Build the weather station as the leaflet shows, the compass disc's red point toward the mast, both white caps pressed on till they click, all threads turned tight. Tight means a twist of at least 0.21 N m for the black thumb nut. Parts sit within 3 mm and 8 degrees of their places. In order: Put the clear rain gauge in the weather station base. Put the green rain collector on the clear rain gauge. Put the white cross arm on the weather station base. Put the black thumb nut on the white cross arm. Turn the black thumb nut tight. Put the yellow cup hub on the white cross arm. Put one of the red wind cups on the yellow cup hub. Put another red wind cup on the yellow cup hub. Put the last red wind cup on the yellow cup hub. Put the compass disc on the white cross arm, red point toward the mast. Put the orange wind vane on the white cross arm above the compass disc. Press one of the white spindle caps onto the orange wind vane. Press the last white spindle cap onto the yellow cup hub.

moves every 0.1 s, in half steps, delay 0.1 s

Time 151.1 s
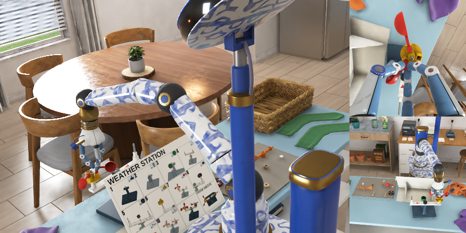C526 R407704590494600494451502587006t500484646i508502646m492505647e484632559

Rt500498500i502501500m498501500
R500496500t500498500i503501500
R500492500t500494500i507504500m494503499
R500486500t500493500i510507500m490506499
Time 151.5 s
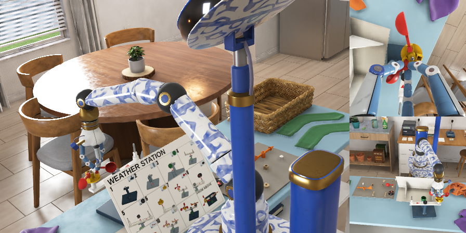C526 R407703589494600494451502587011t500482646i510503646m490506647e484632559

R500480500t500495500i509507501
R500484500t500499500
Rt500501500i503503501
hold
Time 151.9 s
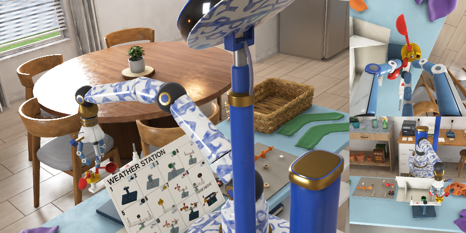C526 R407700589494600494451502587028t500476646i518509646m482511646e484631559

hold
R504502502496524506500
R508504504491544510500
R510508507491538510500e528488509
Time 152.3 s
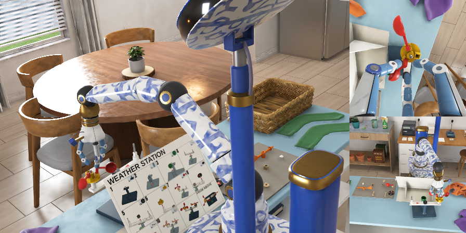C526 R407700590491599493461503592030t500477646i520511646m480512646e486630559

R506512504496524506500
R502514502498512504500
R502514500
R502510500
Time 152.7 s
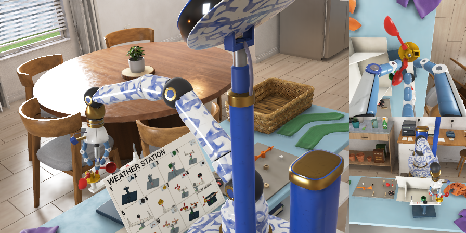C526 R408703590485599491476505597030t500477646i520511646m480512646e489628560

hold
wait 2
Ri496498501m503498501
hold
hold
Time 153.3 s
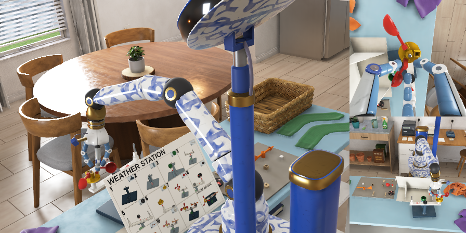C526 R408704590485599491476505597029t500477646i519510647m481511647e490629560

Ri496498500m503498500
Ri496498500m504498500
Ri495498499m504498500
Ri495497499m504497500
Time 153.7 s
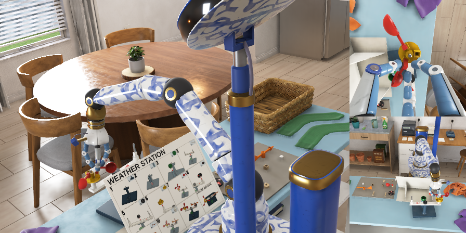C526 R408704590485599491476505597022t500477646i514508648m485509647e490629560

Rm504497499
hold
hold
Rt500502500i498499500m503499500
Rt500505500i496498500m504498500
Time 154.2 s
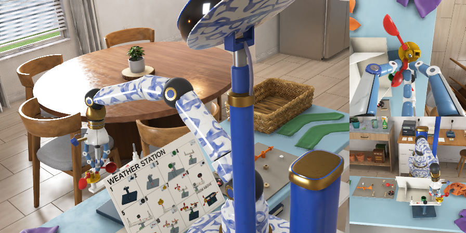C526 R408704590485599491476505597016t500477646i510506647m489506647e490629560

Ri496498500m504498500
Rt500505500i495497500m505497500
Rt500501500i499499500m503498500
Rt500504498i494496496m505497496
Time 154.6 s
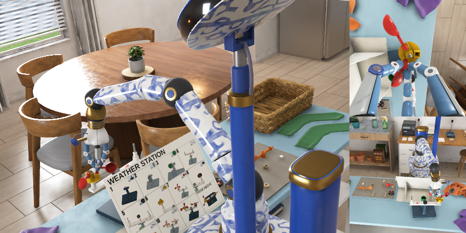C526 R408704590485599491476505597008t500481647i507504647m492504647e490629560

Rt500508496i489493492m510494492
Rt500511495i486492490m513493491
hold
Rm513493492
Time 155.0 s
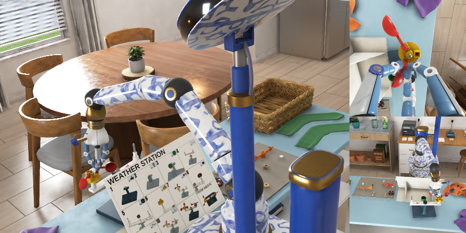C526 R408704590485599491476505597005t500482646i506503646m494503646e490629560

hold
hold
R496498498507502488500
R492496494515502479500
R488496491517502477500
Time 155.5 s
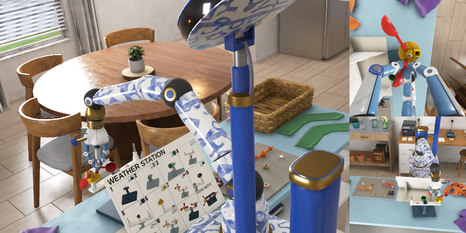C526 R408704590488599493477504597005t500482646i506503646m494503646e488629559

R492496494515502479500
R494504498509494486500
R496510502504486496500
R498512504502484500500
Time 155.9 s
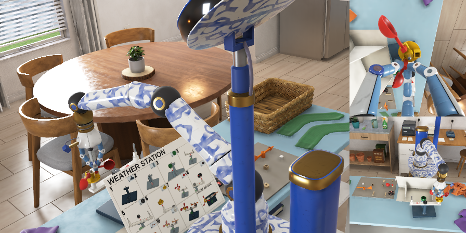C526 R407704589503600503476498597005t500482646i506503646m494503646e480633555

R500510502500486500500
R500506500500490500500
hold
hold
